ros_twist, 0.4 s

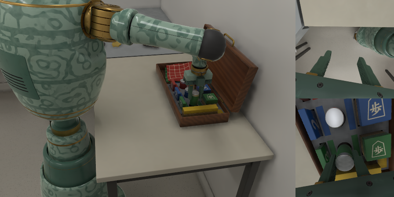R 380 -422 882, 0 1 -100, 70 -72 -1, 35. L 334 227 1003, 1 0 -100, -85 -53 -1, 60. Base. Camera -564 -796 1537, 69 45 -56, 56 -83 1

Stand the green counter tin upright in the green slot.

right_twist: {linear: {x: -0.001, y: -0.002, z: -0.013}, angular: {x: 0.00, y: 0.00, z: 0.00}}
right_gripper: {position: 0.025}
left_twist: {linear: {x: 0.000, y: 0.000, z: 0.000}, angular: {x: 0.00, y: 0.00, z: 0.00}}
left_gripper: {position: 0.060}
cmd_vel: {linear: {x: 0.000, y: 0.000}, angular: {z: 0.000}}
